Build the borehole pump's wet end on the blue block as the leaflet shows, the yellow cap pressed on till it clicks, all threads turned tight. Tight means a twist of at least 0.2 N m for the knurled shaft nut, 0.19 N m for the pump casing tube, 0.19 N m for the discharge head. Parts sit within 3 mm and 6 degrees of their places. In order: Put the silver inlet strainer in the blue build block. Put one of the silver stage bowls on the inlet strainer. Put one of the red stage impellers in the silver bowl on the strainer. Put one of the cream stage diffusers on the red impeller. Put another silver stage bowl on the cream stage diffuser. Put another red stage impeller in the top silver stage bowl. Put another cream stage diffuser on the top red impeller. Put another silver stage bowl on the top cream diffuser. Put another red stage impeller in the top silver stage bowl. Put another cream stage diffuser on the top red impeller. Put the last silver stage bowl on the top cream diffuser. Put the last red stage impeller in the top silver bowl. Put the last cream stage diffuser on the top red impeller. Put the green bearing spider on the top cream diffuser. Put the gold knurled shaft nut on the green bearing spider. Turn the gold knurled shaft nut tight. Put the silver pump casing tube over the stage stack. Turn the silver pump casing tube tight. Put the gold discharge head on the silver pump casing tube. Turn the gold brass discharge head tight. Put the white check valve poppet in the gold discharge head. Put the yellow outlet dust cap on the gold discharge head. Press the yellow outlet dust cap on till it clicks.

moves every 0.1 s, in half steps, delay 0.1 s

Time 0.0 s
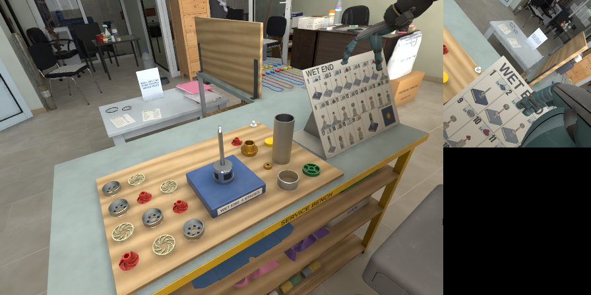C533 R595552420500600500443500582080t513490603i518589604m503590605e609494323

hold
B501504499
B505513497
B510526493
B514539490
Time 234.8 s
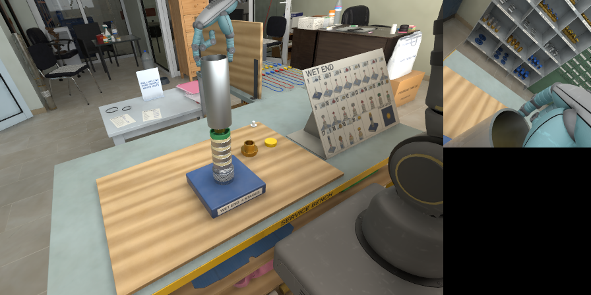C533 R494531376501600500403501474035t512507605i513572606m506538552e563491322

hold
hold
hold
hold
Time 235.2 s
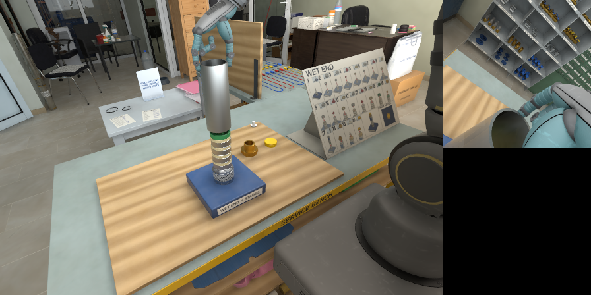C533 R494534376500600500403500474035t512507605i513572606m506538552e563491322

R502498502
R502502502
R502504502
R502506502
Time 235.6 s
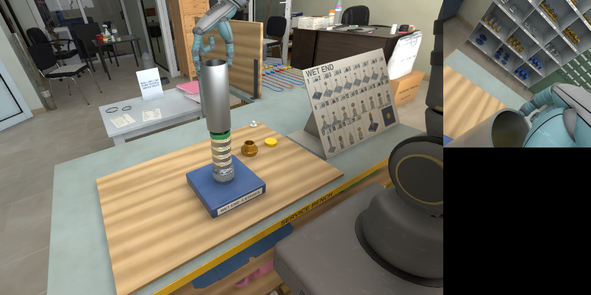C533 R494534376500600500403500474035t512507605i513572606m506538552e563491322

R502506502
R502506502
R502506502
R502508502
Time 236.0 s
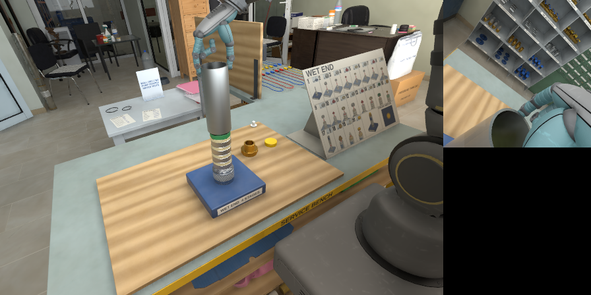C533 R494535376500600500403500474035t512507605i513572606m506538552e563491322

R502510502
R502510500
R502508500
hold
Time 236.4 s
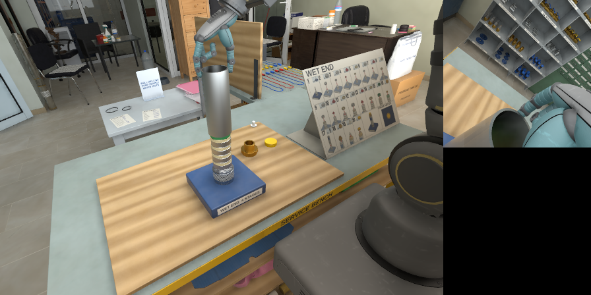C533 R494537376500600500403500474035t512507605i513572606m506538552e563491322

hold
hold
hold
R500506500
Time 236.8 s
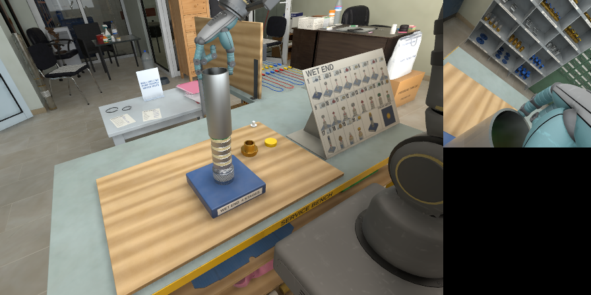C533 R494538376500600500403500474035t512507605i513572606m506538552e563491322

R500516500t500520498i502481498
R500524500
R502528500
R502532500
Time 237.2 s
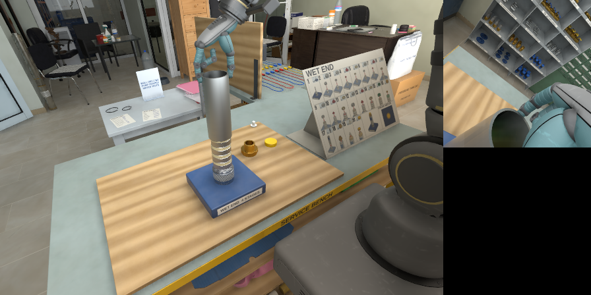C533 R494540376500600500403500474035t512507605i513572606m506538552e563491322

R502536500
R500546500
R500554500
R500560500
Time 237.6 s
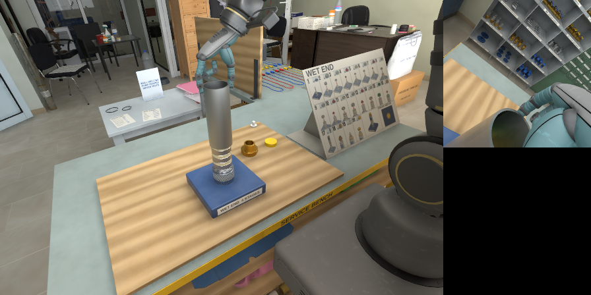C533 R494547376500600500403500474035t511507605i514572606m506538552e563491322

R502564500
R502562500
R502560500
R502548500
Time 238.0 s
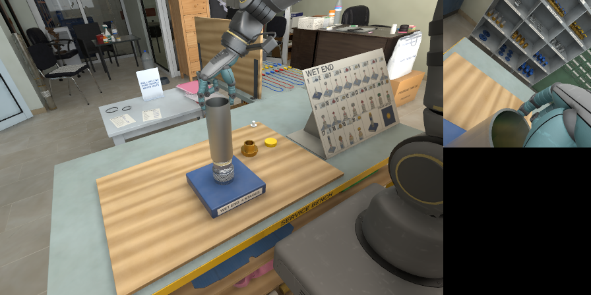C533 R494557376500600500403500474035t511507605i514572606m506538552e563491324

R502534500t503520498
R502518500
hold
hold
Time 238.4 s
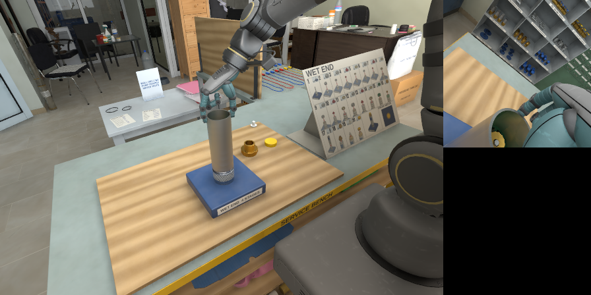C533 R494564376500600500403500474036t512507605i513572606m506538552e562492326

hold
R500498500500512500500
R500498500500528500500
R500498500500564500500
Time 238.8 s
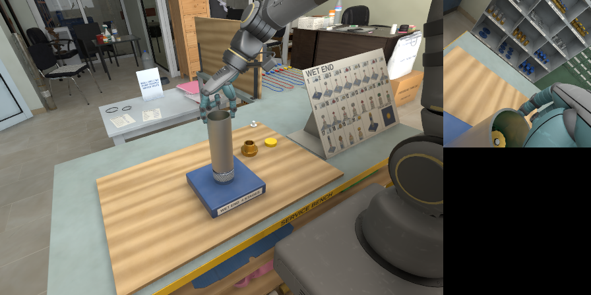C533 R494564376500600500403500477036t512506605i513572606m506538552e562492325

R500498500500596500500
R500498500500612500500
R502500500500616502500
R502500500500610502500
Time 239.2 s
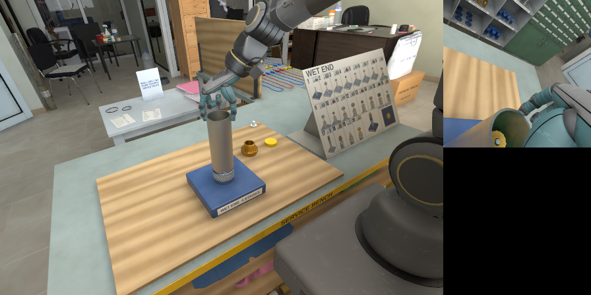C533 R494564376501600500403501526035t512507605i514572606m506538552e565490317

R500498500502604502500
R500498500502598500500
R498500500502598500500
R498500500502600500500
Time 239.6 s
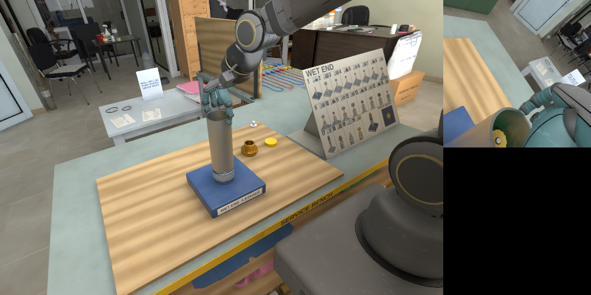C533 R494564375501600499433501574035t512508605i513573605m506538552e567489309

R498500500502606500500
R500498502504616500500t504517498
R500498504504626500500e462514596
R500498504504634500500
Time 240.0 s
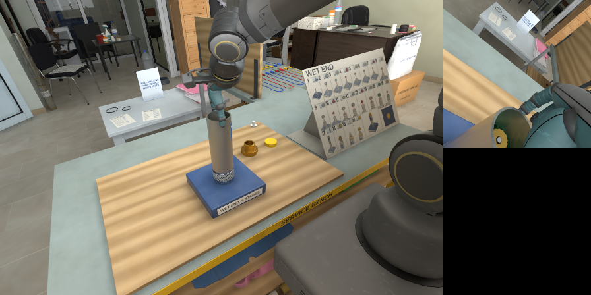C533 R494565375500600498486502599034t512509605i513574605m506538552e564489312

R498496504504638500500
R498498504502640500500i501478498
R500498504502640498500
R500498502500640498500
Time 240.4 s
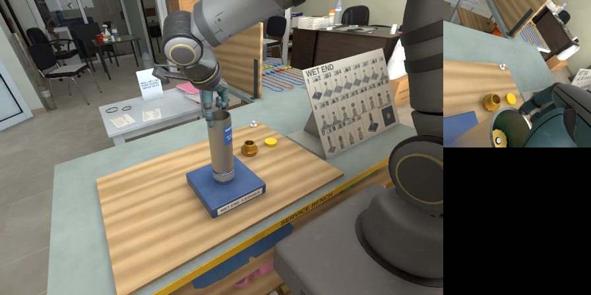C533 R494564376499600499558501582035t512508605i513574605m506538552e555494330

R502498502500632496500
R502498502500596496500
hold
R502498500500522498500
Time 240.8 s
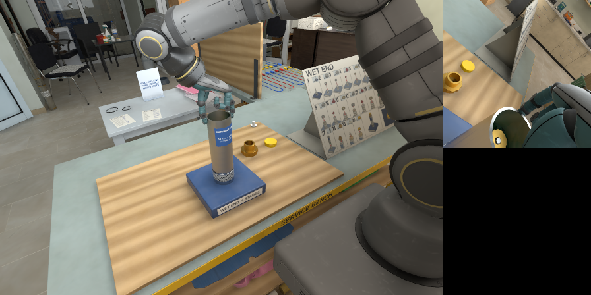C533 R494564376500600500596500529035t513508605i513573605m506538552e543504340

hold
hold
hold
R502500502500496500500t501509500i500489500
R502500504500490500500t499500500i500499500
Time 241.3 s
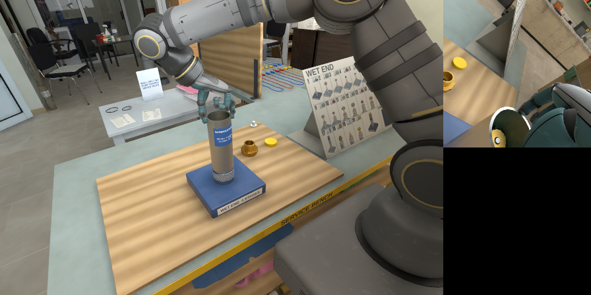C533 R494564376500600500597500524035t513508605i513573605m506538552e542505341

R502500504500476500500t500499500i500501500
R502500502500458500500t500499500i501502500
R502500502500424500500t500498500i500502500
R502500502500392500500t500498500i500503500
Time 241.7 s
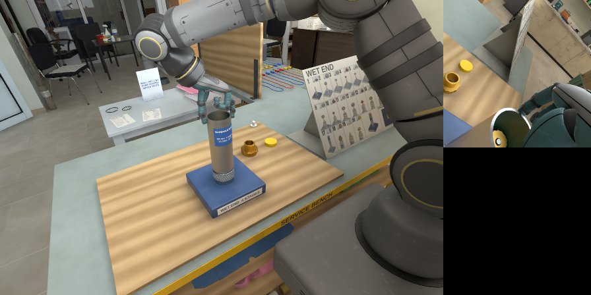C533 R494565376500600500594500534038t513505605i513575605m506538552e543504340

R502498500500366500500t500494500i500505500m500499504
R502498500500356500500i500503500m500498506
R502498500500352500500m500498506
R502500500500352500500t500498500m500500505
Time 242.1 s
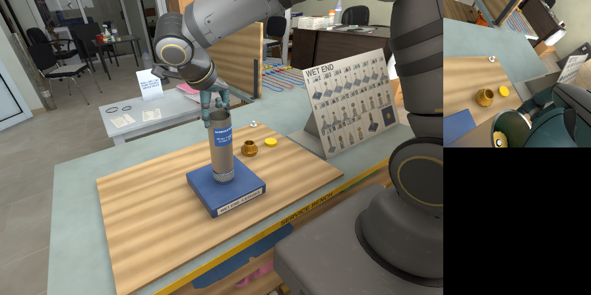C533 R494565376499600500553501585045t513501605i513580605m506537555e554495330

R502500500500360500500m500501504
R502500500502368500500t499500500
R500498502502380502500m499500502
R500494504502392504500
